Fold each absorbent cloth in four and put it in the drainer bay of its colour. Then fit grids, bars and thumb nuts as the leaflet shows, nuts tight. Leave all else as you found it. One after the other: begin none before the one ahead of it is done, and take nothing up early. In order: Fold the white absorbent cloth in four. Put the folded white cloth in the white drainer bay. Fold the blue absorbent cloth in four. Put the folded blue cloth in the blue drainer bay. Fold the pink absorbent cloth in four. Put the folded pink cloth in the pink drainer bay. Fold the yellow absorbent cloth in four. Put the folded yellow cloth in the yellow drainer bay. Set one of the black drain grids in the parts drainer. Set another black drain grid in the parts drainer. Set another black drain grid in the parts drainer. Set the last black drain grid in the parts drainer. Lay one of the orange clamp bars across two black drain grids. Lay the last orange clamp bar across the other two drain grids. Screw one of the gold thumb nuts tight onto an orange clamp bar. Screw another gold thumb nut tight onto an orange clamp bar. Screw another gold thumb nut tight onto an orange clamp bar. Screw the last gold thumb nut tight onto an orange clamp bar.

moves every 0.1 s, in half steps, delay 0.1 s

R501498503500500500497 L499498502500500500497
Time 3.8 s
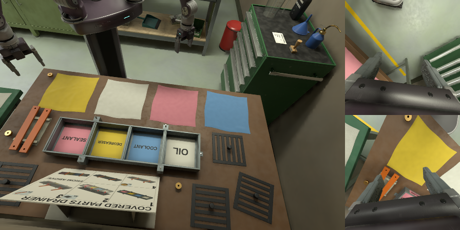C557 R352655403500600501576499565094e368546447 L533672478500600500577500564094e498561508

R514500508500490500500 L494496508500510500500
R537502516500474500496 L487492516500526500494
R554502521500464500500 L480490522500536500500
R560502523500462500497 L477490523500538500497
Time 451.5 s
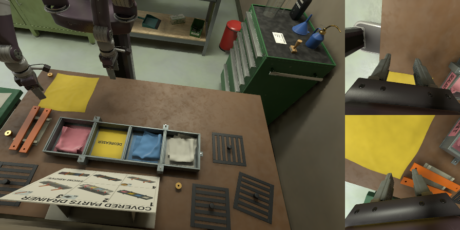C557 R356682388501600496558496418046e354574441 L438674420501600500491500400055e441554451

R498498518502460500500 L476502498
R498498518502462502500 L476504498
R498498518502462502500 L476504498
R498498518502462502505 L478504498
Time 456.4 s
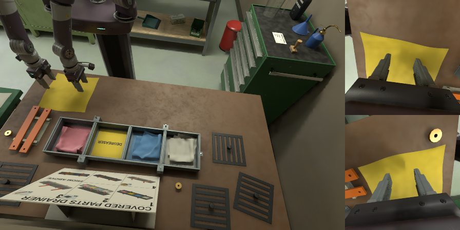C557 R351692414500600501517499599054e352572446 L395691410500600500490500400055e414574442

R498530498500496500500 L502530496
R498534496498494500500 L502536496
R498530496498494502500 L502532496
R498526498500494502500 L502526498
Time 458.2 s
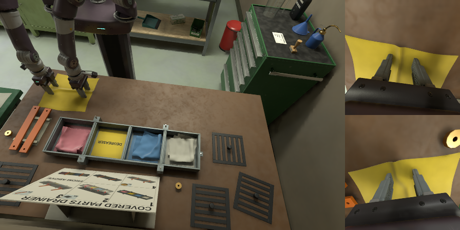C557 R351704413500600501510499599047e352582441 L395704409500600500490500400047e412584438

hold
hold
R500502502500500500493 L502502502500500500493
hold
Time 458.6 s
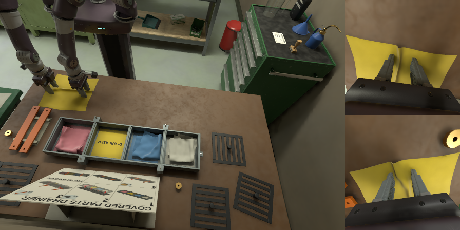C557 R351704413500600501510499599033e351582441 L395704409500600500490500400033e412584438

R502502502500500500493 L502502502500500500493
hold
R500502502500500500493 L500502502500500500493
hold
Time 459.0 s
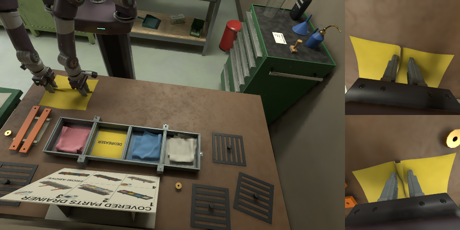C557 R351704413500600501510499599020e352582441 L395704409500600500490500400020e412584438

hold
hold
R500502502500500500493 L502502502500500500493
hold
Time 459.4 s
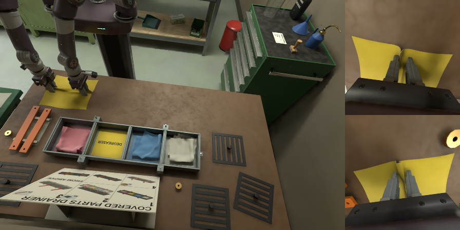C557 R351704413500600501510499599013e351582441 L395704409500600500490500401013e412584438

hold
hold
R500502502500500500495 L502504502500500500494
hold
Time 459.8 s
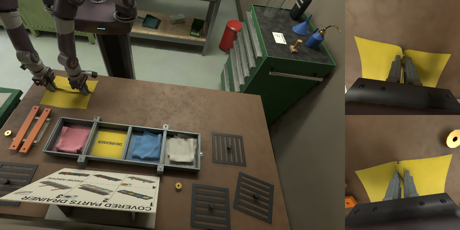C557 R351704413500600501510499600006e351582441 L395704409500600500490500401006e412584438

hold
hold
R500502502500500500495
hold
hold
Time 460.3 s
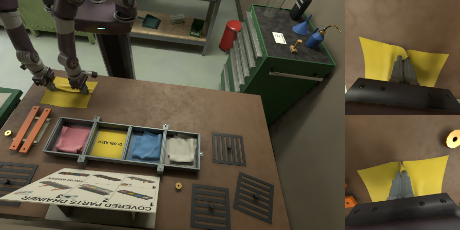C557 R351704413500600501510499600002e351582441 L395704409500600500490500400006e412584438

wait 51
R500494502 L502494502
R500486502 L502486502
R500478502 L500478502500500500495
R502474502 L500472504
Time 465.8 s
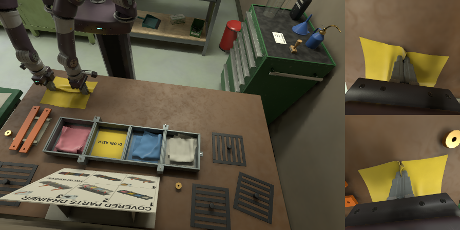C557 R351702413500600501510499600002e351580442 L395702408500600500490500400004e413582439

R502472502 L502470504
R502470502 L504470502
R502466502 L504466502
R504464502 L504464504
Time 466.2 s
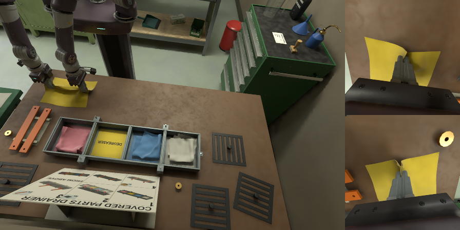C557 R351696413500600501510499600002e352575444 L396696409500600500490500400003e414577441

R504462504 L504462504
R506460503 L506462503
R506458503 L508458503
R506460503 L508460503
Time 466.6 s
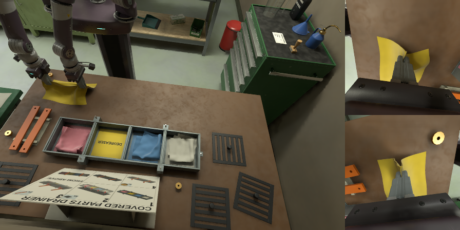C557 R352688413500600500510500600002e352568448 L396688409500600500490500400003e416571443

R504474502 L506474503
hold
R500498502
hold
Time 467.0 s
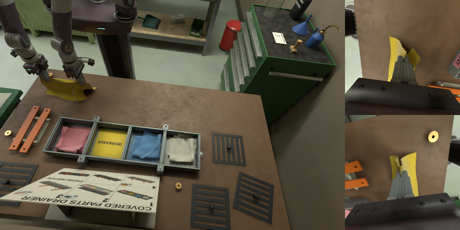C557 R352684414500600501510499600002e353566449 L397684409500600500490500400003e417569444

L500498502
hold
R500496502 L502494504
R502478504 L504478504
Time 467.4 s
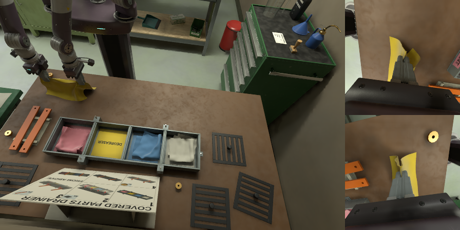C557 R352684414500600501510499600002e353566449 L397684409500600500490500400003e417568444

R507458505 L507458505
R509448511 L509450511
R508452515 L512454515
R508464517 L510464517
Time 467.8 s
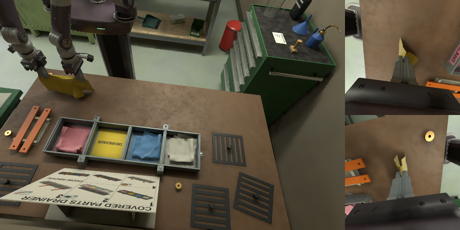C557 R353676415500600500510500600002e354559455 L398676410500600500490500400003e420562449

R508474519 L510474519
R509482525 L511484525
R509488531 L511490533
R510494543 L513492545
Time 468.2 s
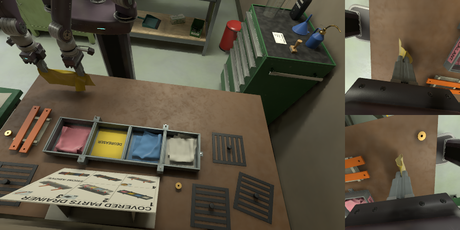C557 R355671419500600501510499600002e354555459 L400671414500600500490500400003e422557453

R511494551 L513494553
R512494557 L514496557
R512496559 L514496559
R510498559 L512496559
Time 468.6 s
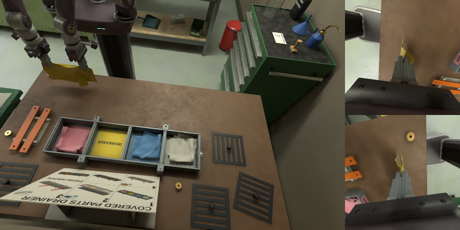C557 R357670429500600500510500600002e356552466 L402670425500600499490499400003e423553459

R508498558 L512498557
R507500554 L509500553
R505502552 L507500550
R505502550 L507502550
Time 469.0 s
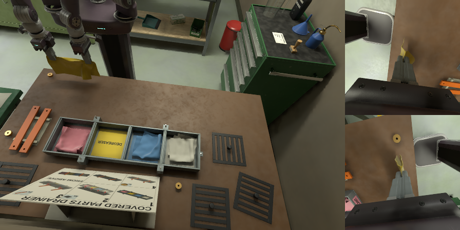C557 R359670441500600500510500600002e356549471 L404670436500600499490499400003e423550465

R505502548 L509504549
R505504546 L507504548
R505504546 L507504546
R505506546 L507506546
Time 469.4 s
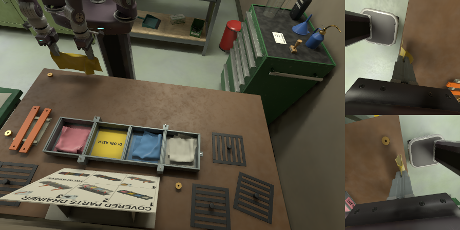C557 R359670450500600500510500600002e357548476 L405670446500600499490499400003e423549469

R504506542e505496506 L506506542
R503504526e504496496 L505504526e495498507
L503502510e503500506
Le504502504
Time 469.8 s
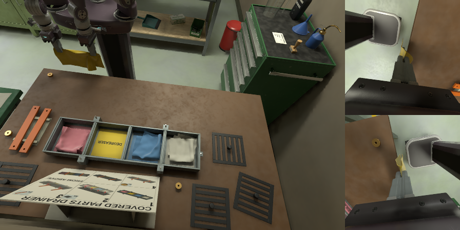C557 R360671457500600501510499600002e358547476 L405671453500600500490500401003e423549471

hold
hold
hold
hold
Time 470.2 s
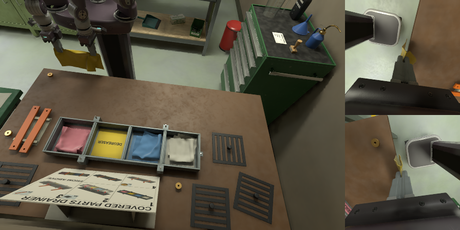C557 R360671457500600501510499600002e358547477 L405671452500600500490500400003e423549472

hold
hold
hold
hold
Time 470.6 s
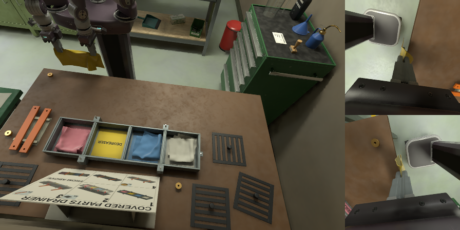C557 R360671457500600501510499600002e358547477 L405671452500600500490500400003e423549472

hold
hold
hold
hold
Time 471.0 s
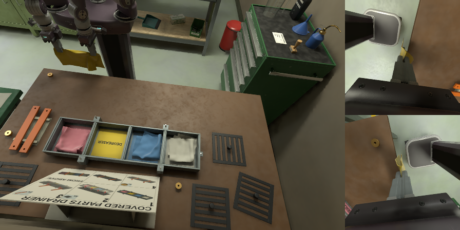C557 R360671457500600501510499600002e358547477 L405671452500600500490500400003e423549472

hold
hold
hold
hold
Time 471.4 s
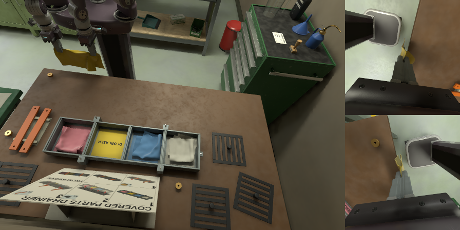C557 R360671457500600501510499600002e358547477 L405671452500600500490500400003e423549472

hold
hold
hold
R501500514 L503500512
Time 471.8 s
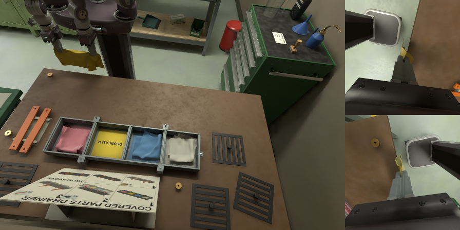C557 R360671457500600501510499600002e358547477 L405671452500600500490500400003e423549472

R502502524 L504502524
R503506528 L505506530
R502508524 L505508526
R502510520 L504510518
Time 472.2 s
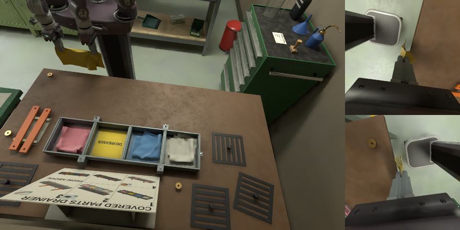C557 R360672461500600501510499600002e358547478 L406672457500600500490500400003e422549473

R501510512 L503512512
R501514506 L503516506
R500520502 L502518502
R500526500e506520457 L502524500e493508495
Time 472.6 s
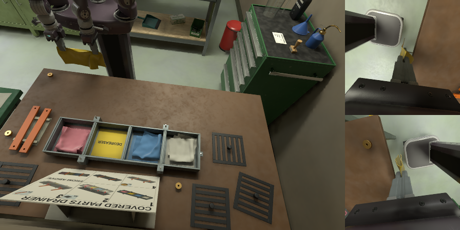C557 R361675463500600501510499600002e359550475 L406675459500600500490500401003e420551472

R500530498e507524449 L502530500e480524484
R500534498e507528449 L502534498e476526478
R500534498e507532453 L500534498e478528478
R500532500e506532459 L500532498e482528484
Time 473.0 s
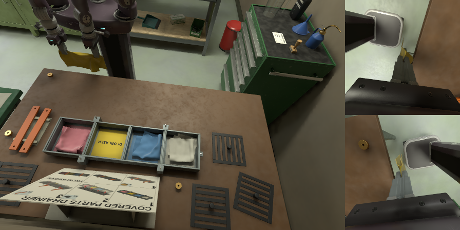C557 R361681463500600501510499600002e360555465 L406681458500600500490500401003e416556469

R500530500 L502530500e482528484
R500526498 L502526496
R499524494 L501524492
R499522488 L501522486
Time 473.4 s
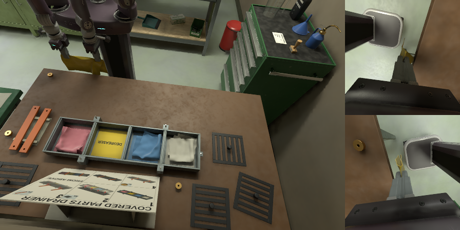C557 R361688462500600501510499600002e361561459 L406688458500600500490500400003e413561465

R498522480 L498522482
R498520476 L498522476
R497520472 L497520472
R497518470 L497518468
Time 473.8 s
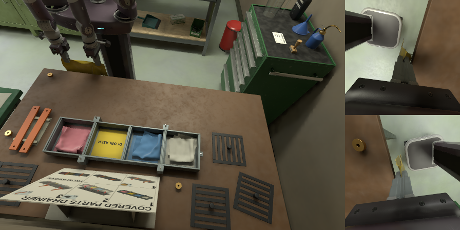C557 R360692458500600501510499599002e360566455 L406693453500600500490500400003e412566460

R497516468 L497514466
R497512468 L497512466e499514474
R497510468e497506492 L497510468e495512472
R497508468e498506500 L497508468e495510468
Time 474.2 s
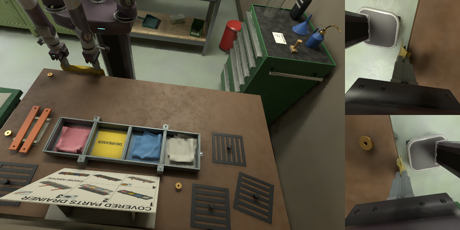C557 R360696451500600501510499600002e359569452 L405696447500600500490500401003e411569454

R497506468e496506504 L497508466e495508470
R497504466e496506504 L496506464e497508468
R496504464 L496504462
R496504460 L496504460
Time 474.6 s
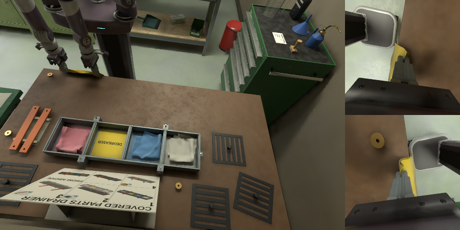C557 R359698444500600501510499600002e358571452 L404698439500600500490500401003e410571447

R496504458 L496504456
R494502458 L498502458
R494502460 L496502458
R496502460 L496502460
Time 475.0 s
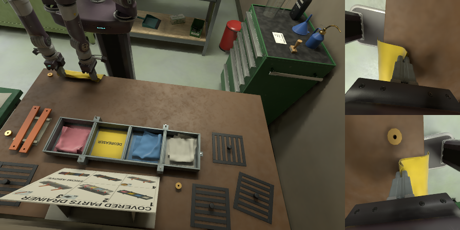C557 R358699435500600501510499600002e357573449 L403699430500600500490500401003e412573443

R496502460 L496502460
R496502462 L498502460
R496500462 L498502462
R496500462 L496500464
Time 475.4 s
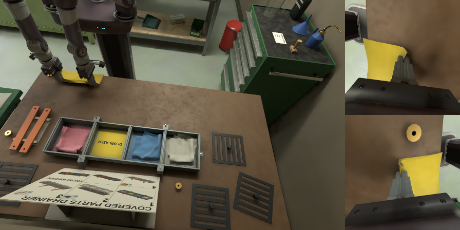C557 R357700426500600501510499600002e356576446 L403700422500600500490500401003e413575440

R496500462 L496500464
R496500464 L496502464
R496500464 L496502464
R494502464 L498500464
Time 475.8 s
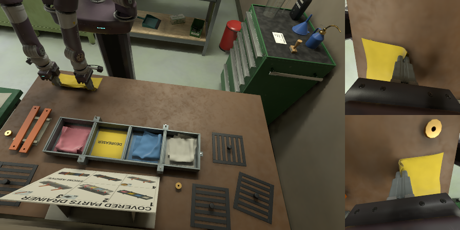C557 R356700418500600501510499600002e355578443 L402701414500600500490500401003e414578437

R496500464 L498500464
R496500464 L496500464
R497498466 L497500468
R496498480 L498498478
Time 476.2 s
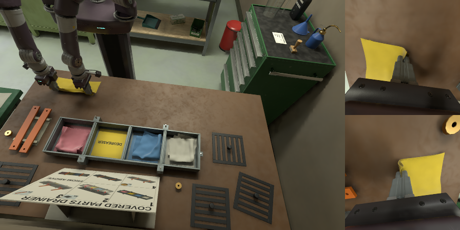C557 R356701410500600501510499600002e355581441 L401701406500600500490500401003e415581435

hold
L502498502
hold
hold
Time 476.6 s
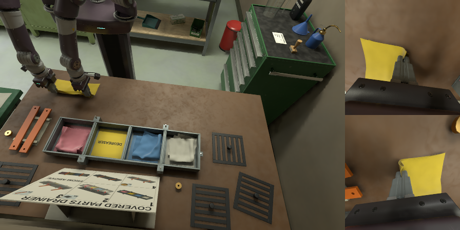C557 R355701408500600501510499600002e355581441 L401701404500600500490500400003e415581434

R502500500500500502514 L502500500500500500514
R500500498500500502520 L502500498500500500520
R500498498
R500498496 L500498496
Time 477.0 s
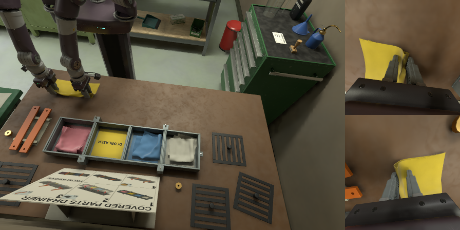C557 R355701408500600501510499600022e355581440 L401701403500600500490500400023e416582434

R499498494 L499498492
R499498490 L499498488
R500498484 L498498484
R500498480498500500503 L498498482500500500503
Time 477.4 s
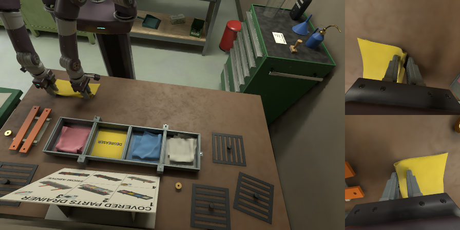C557 R355701406500600501510499600022e355582439 L401701401500600500490500401023e416583433

R498498480 L498498480
R498496482 L498498482
R499496486 L498496484
R499494490500500500507 L499494492498500500506
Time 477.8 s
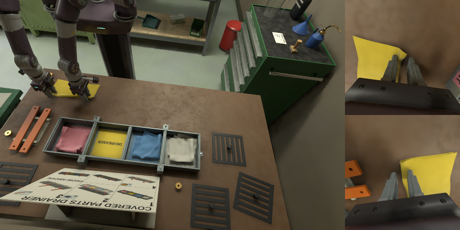C557 R355701401500600500510500600025e354584438 L400701397500600500490500401026e416584432

R500486496 L502488498
R502476502500500500505 L502478502500500500506
R503468506 L502466504
R503464506500502500504 L503460506500500500503
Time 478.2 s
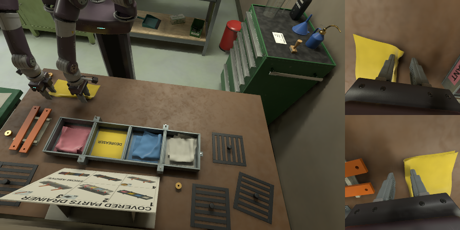C557 R355698401500600501510499600037e354581439 L400698396500600500490500400038e417581433

R503466508500514500500 L509462509
R505470510500528500504 L520466514500500500504
R509472511500536500500 L536466518
R514474515500538500503 L548466521500500500503
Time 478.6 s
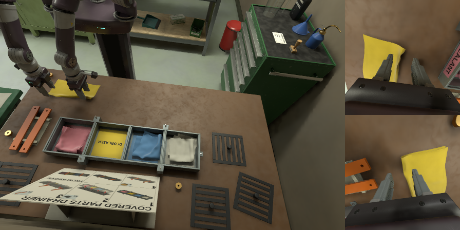C557 R355691402500600500523500597045e355575442 L403691398500600500490500401045e420574435

R518474516500536500500 L559466526
R520476516500536500504 L565468530500500500503
R522480516500536498500 L567470531
R522482516500536498504 L567472531502500498504
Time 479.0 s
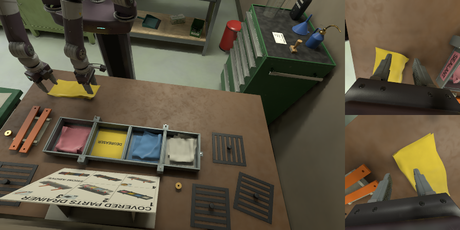C557 R359686405500600500548500588052e357571445 L415684403499600499490499401051e428565439

R522486516502536500500 L561476530
R522490516502536500500 L551480527
R520494514500534500500 L543482524
R519496512500534498504 L538484522
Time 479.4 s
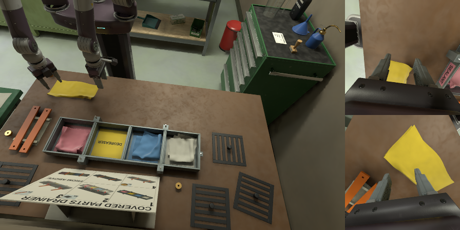C557 R363684408500600501570500572056e360568447 L427679409500600500490500401055e435559443

R519498512500536498500 L534486521
R519496510500536500500 L532488521
R519496510500534500500 L532488521
R521496510500534500504 L530488521
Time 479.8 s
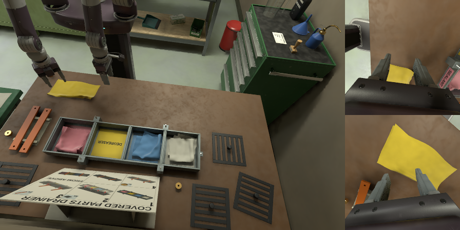C557 R367684410500600501586500551060e362567448 L434676413500600500490500401055e439555445

R521498510500534498500 L528488521
R521498510500534498500 L526488519
R521498510500536500500 L526490517
R523498510500536500503 L524492520
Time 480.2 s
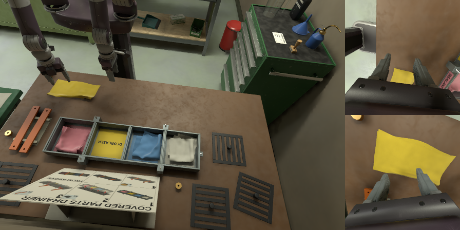C557 R372683411500600500596500528064e365567449 L440674417500600500490500401055e443553448

R523498510500534500500 L522492518
R523498510500534498500 L520494518
R523498508500534498500 L516496518
R523498508500532500500 L512498517
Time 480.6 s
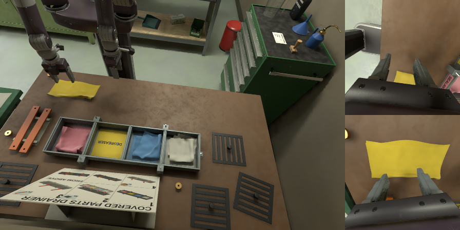C557 R376683413500600500600500503067e368567450 L445673420500600500490500401055e446551450

R515498505500522500500 L507498511
R506498503500508498505
hold
R498498502500498500497
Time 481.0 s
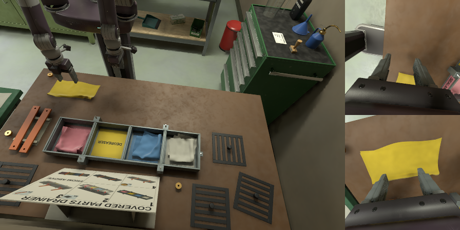C557 R379683414501600500599499490072e369567450 L446673422500600500490500401055e446551451

hold
R498498502500500500500
hold
hold
